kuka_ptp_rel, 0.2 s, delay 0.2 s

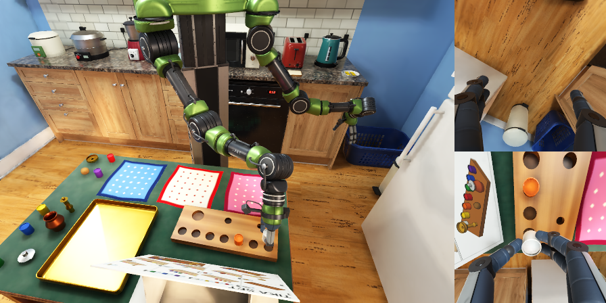R joints -20 48 56 -27 -75 -137, 752 -28 898, -1 0 -100, -92 39 1, 21, tips 0 -20 145, 12 17 146, -12 20 146. L joints 65 31 64 -38 -110 -74, 254 740 772, 0 0 -100, -100 0 0, 126, tips 0 75 145, 12 -74 147, -12 -74 147. Torso joints 562. Base. Camera 1066 -264 1534, -74 25 -63, 32 95 0

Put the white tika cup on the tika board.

R: PTP_REL {A1 0.07, A2 -0.07, A3 -1.68, A4 -0.27, A5 1.57, A6 0.81}
R: GRIP(6.4)
L: PTP_REL {A1 0.00, A2 0.03, A3 -0.07, A4 0.01, A5 0.02, A6 0.03}
